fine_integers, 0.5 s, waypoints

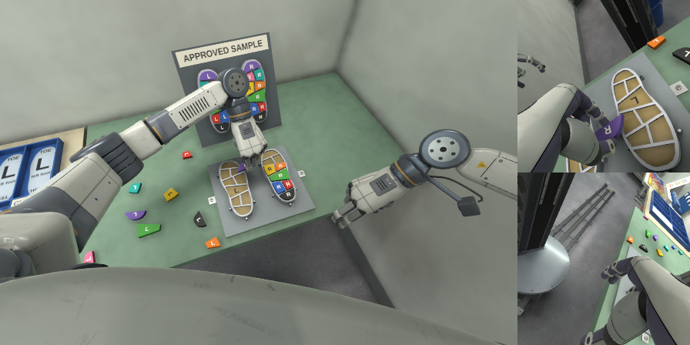R 365 -188 107, 0 1 -100, -49 87 1, 86, tips 15 -4 124, 24 98 126, 6 98 126, -10 40 66, -22 39 60. L 488 113 76, -1 0 -100, 82 57 -1, 9, tips 15 -29 124, 15 -62 126, 7 -45 63, -10 -42 56, -22 -42 51. Base. Head 10 57. Camera 119 12 625, 53 9 -84, 17 -99 0
36519,-18779,10663,7945,-30391,-108,8640,1548,-372,12427,2357,9760,12562,632,9776,12554,-1001,4046,6576,-2162,3871,5977,48842,11320,7559,-14491,-27786,56,948,1502,-2921,12432,1527,-6209,12554,676,-4528,6251,-998,-4226,5594,-2182,-4151,5080,0,0,0,1715,10011

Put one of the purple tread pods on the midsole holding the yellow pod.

36523,-18790,10655,7942,-30392,-130,8725,1546,-419,12429,2354,9779,12558,628,9847,12543,-1003,4053,6587,-2105,3979,5850,56879,5657,6375,-14523,-27853,-21,0,1600,-4209,12089,1718,-4949,12175,673,-4530,6242,-958,-4099,5728,-2107,-4072,5137,19,-14,4,1719,10011
